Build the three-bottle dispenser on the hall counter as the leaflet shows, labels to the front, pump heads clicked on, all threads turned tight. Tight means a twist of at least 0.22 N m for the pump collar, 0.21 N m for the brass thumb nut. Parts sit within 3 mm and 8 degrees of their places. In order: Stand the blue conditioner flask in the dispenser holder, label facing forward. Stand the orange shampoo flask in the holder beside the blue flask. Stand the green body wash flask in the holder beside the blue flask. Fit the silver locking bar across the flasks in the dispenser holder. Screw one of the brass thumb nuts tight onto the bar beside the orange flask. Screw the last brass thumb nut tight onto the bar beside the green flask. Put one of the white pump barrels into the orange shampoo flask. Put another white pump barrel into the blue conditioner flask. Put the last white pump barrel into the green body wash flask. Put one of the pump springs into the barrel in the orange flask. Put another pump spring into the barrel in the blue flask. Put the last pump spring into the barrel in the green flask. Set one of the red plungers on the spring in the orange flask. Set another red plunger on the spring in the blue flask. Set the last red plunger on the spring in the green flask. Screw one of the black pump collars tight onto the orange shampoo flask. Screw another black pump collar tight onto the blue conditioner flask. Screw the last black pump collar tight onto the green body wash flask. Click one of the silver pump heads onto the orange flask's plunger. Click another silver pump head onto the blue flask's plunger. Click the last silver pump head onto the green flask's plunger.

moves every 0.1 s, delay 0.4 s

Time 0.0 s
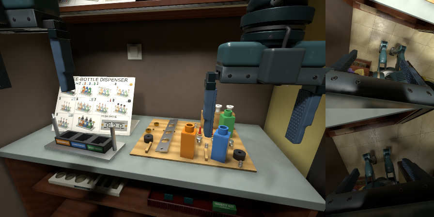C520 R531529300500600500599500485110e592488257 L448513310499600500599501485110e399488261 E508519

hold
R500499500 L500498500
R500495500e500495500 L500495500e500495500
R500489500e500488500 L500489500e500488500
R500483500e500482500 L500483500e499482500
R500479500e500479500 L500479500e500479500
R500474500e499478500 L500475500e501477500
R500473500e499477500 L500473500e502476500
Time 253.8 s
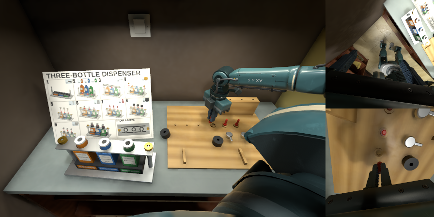C541 R550621370499600500543501410008e601542318 L405505255500600500582501557110e403479185 E465541

R441481478
R441482478
R439481478e457494525
R440481478e452492522
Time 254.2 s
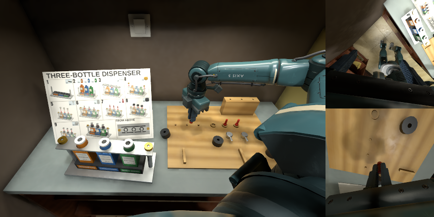C541 R523611360499600500543500410008e590541328 L405505255500600499582501557110e403479185 E465541

R440481479e451490519
R440481479
R440481478501500501500
R440481478
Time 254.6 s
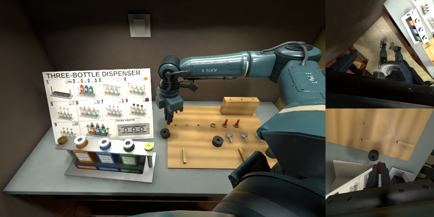C541 R498603351500600500544500410008e572539338 L405505255499600499582501557110e403479185 E465541

R440483478
R440485479
R439487478
R442490479
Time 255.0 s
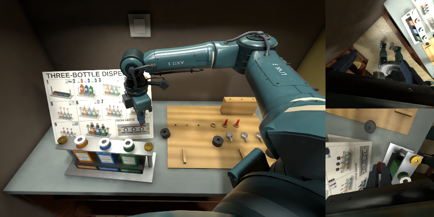C541 R473595341499600501544501410008e549536343 L405504255499600499582501557110e403479185 E465541

R447495480e449496486
R456500484e457496485
R469506489e469501488
R482509494
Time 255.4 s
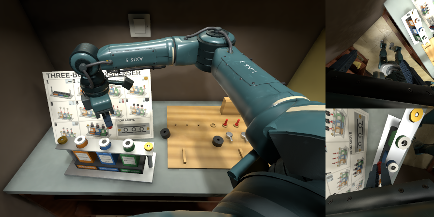C541 R452590333499600500544500410008e530534342 L405505255499600499582501557110e403479185 E465541

R492507498
hold
R500501500
hold
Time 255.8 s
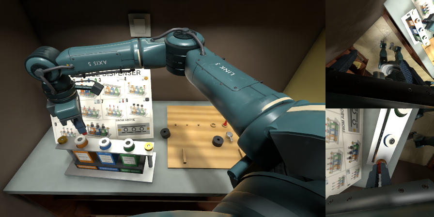C541 R435591327500600500544500410008e512533337 L405504255500600499582501557110e404479185 E465541

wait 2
R499500499
R497500498
R495501497
R495501497
R495502497
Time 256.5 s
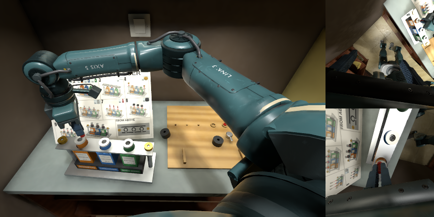C541 R434592327499600500544501410008e510535336 L405505255500600499582501557110e403479185 E465541

R496503497
R498504498
R499504499
R500504500
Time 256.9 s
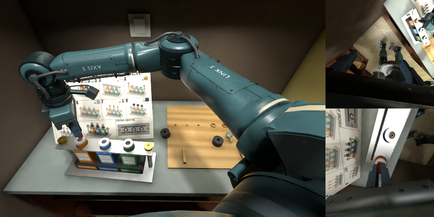C541 R432593326499600500544501410008e508535335 L405505255500600499582501557110e403479185 E465541

R500504500
R500504500
R500505500
R500506500
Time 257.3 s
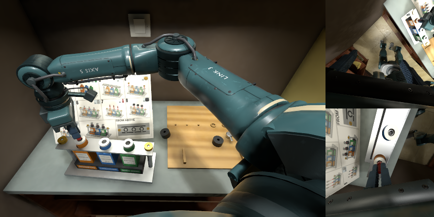C541 R431594325499600500544501410008e507535334 L405505255500600499582501557110e403479185 E465541

R500506500
R500506500
R500506500
R500505500
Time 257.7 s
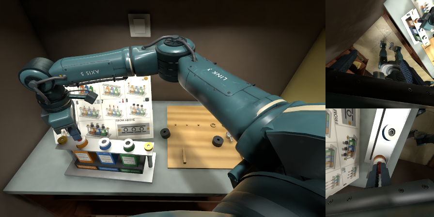C541 R431596325499600500544501410008e507536334 L405504255500600499582501557110e403479185 E465541

R500500500
hold
hold
hold
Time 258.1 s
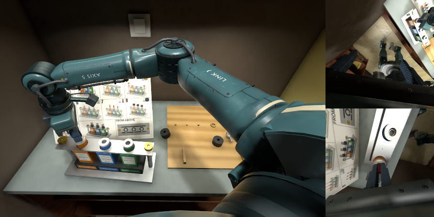C541 R431598325499600500544501410008e507537334 L405504255500600500582501557110e403479185 E465541

hold
hold
R500500500500500500512
hold
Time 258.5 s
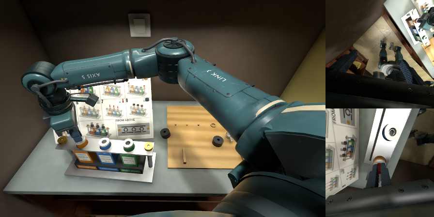C541 R431598325499600500544501410008e507537334 L405505255500600499582501557110e403479185 E465541

hold
R500500501
hold
hold
hold
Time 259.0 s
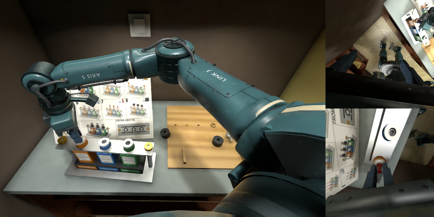C541 R431598325499600500544501410020e507537334 L405504255500600499582501557110e403479185 E465541

R501485500
R505472501
R522472507
R542485514
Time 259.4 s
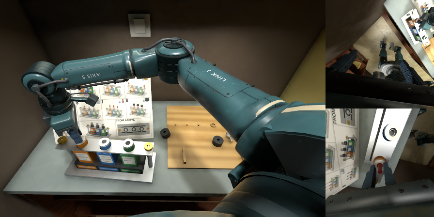C541 R431598325499600500544501410020e507537334 L405504255500600499582501557110e403479185 E465541

R557498520
R562509521
R564514521
R564516521
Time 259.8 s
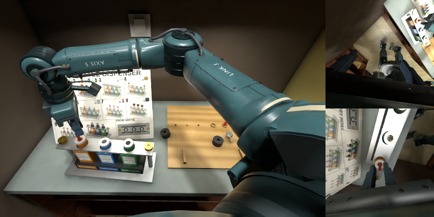C541 R437589327499600501544501410020e511533336 L405505255500600500582501557110e404479186 E465541

R563515521
R563515521499500499500
R564515521
R563515521e558504485
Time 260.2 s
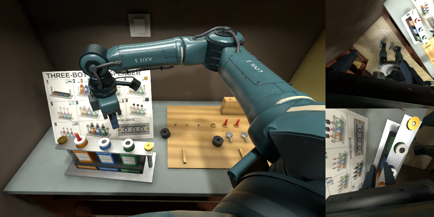C541 R463592336498600501544501410020e535534343 L405505255500600500582501557110e403479185 E465541

R563515521e558501480
R563514521
R563514521
R563515521
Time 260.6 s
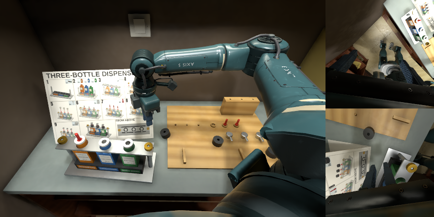C541 R492599346499600500544500410020e568538339 L405505255500600499582501557110e403479185 E465541

R563515521
R563515521
R562514520
R562514521
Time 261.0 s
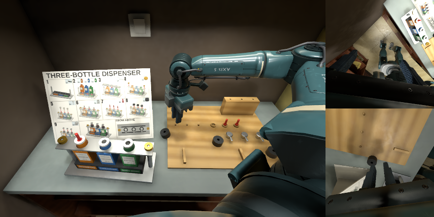C541 R518605355499600500544501410020e589540329 L405504255500600499582501557110e403479185 E465541

R562514521
R561514520
R555513518499500499500
R545512515
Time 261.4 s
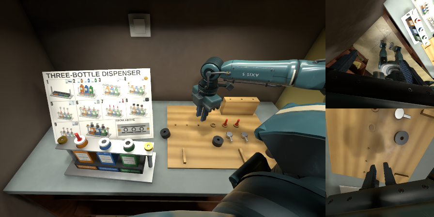C541 R544611364499600500543501410020e602541316 L405504255500600500582501557110e403479185 E465541

R532511511
R521511507
R510507504
R503502501
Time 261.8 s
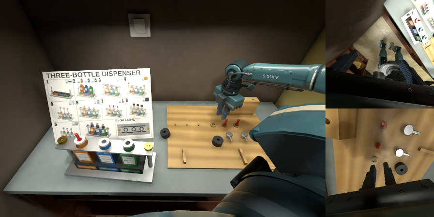C541 R565616371499600499543500410020e606541311 L405504255500600500582501557110e403479185 E465541

hold
hold
hold
R499512500
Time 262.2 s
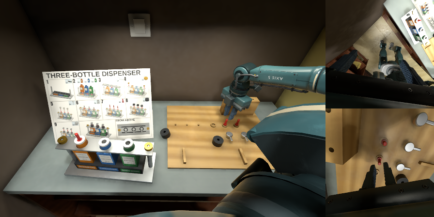C541 R573620373499600500543500410020e607540310 L405504255500600500582501557110e403479185 E465541

R499523500
R500526500
R501520500
R500511500
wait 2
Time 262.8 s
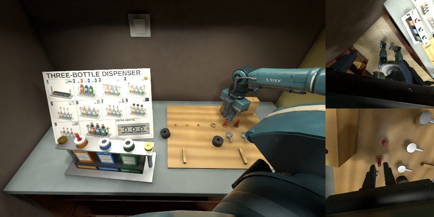C541 R572626373499600499543500410020e605541312 L405504255500600499582501557110e403479185 E465541

R500500500501500500487
hold
hold
hold
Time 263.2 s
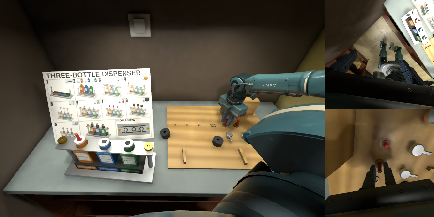C541 R572630373499600500543500410020e605542313 L405504255500600499582501557110e403479185 E465541

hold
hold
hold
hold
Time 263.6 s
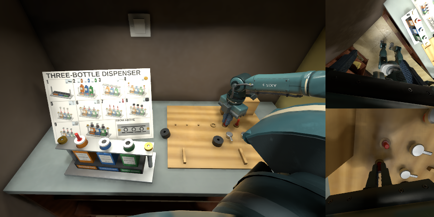C541 R572630373499600500543501410008e605542313 L405504255500600499582501557110e403479185 E465541

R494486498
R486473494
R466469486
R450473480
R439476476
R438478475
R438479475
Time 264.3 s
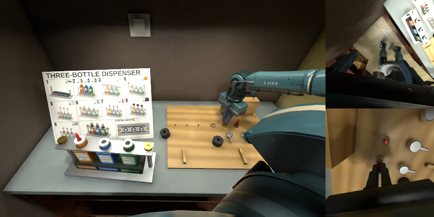C541 R568623372499600501543501410009e606541311 L405504255500600499582501557110e403479185 E465541

R438479475e477498525 Le500500499
R437479475500500501500e472495528
R437478475e466495530
R438480474e461496530
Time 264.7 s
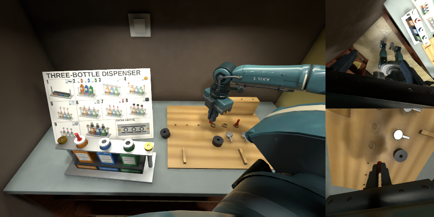C541 R544613361500600500543501410008e602541317 L405504255500600499582501557110e403479185 E465541

R438479475e454493530
R437479475e448490529
R437480475
R437480475
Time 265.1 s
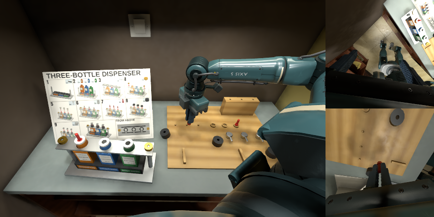C541 R518604351499600501544501410008e588540329 L405505255500600499582501557110e403479185 E465541

R437482475
R437485474
R438488474
R444493477500500501500e443493500
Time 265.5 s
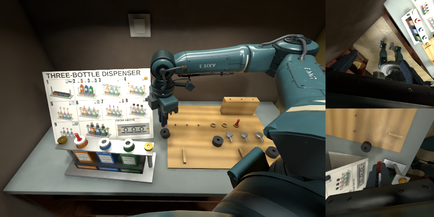C541 R492596340500600500544500410008e565536340 L405504255499600499582501557110e403479185 E465541

R453499481
R467506487
R479510491
R490508496
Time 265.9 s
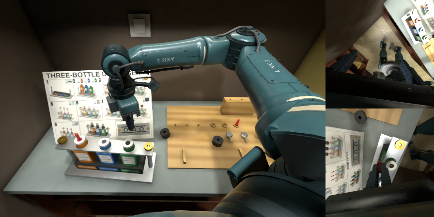C541 R467589329500600500544500410008e539533343 L405505255499600499582501557110e403479185 E465541

hold
hold
hold
hold
